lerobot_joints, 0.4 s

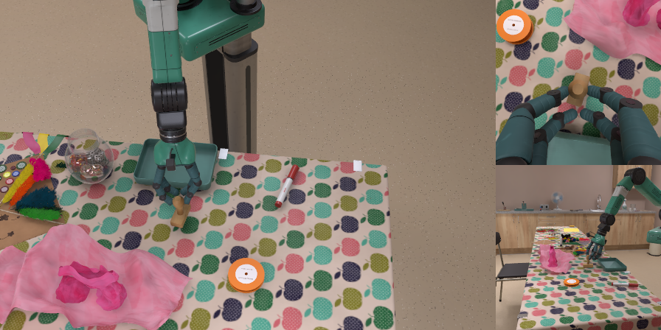R joints -55 50 103 -6 5 96, 396 482 83, 22 31 -92, 82 -57 1, 22, tips 18 -19 147, 18 19 146, -18 10 144, -18 -10 144. Torso joints 791. Camera 723 1180 1099, -39 -51 -77, -79 61 -1
{"j1.pos": -55.3, "j2.pos": 49.5, "j3.pos": 103.1, "j4.pos": -5.9, "j5.pos": 5.0, "j6.pos": 96.0, "grip.pos": 17, "thumb_x.pos": 18.4, "thumb_y.pos": -18.9, "thumb_z.pos": 146.5, "index_x.pos": 18.4, "index_y.pos": 19.0, "index_z.pos": 146.4, "middle_x.pos": -18.4, "middle_y.pos": 9.6, "middle_z.pos": 143.7, "ring_x.pos": -18.4, "ring_y.pos": -9.5, "ring_z.pos": 143.7, "t1.pos": 791.3}

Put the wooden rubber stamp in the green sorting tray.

{"j1.pos": -55.3, "j2.pos": 47.5, "j3.pos": 104.1, "j4.pos": -4.8, "j5.pos": 6.1, "j6.pos": 95.0, "grip.pos": 5, "thumb_x.pos": 18.4, "thumb_y.pos": -10.8, "thumb_z.pos": 143.5, "index_x.pos": 18.4, "index_y.pos": 7.1, "index_z.pos": 142.6, "middle_x.pos": -18.4, "middle_y.pos": 7.7, "middle_z.pos": 143.0, "ring_x.pos": -18.4, "ring_y.pos": -7.7, "ring_z.pos": 143.0, "t1.pos": 791.3}
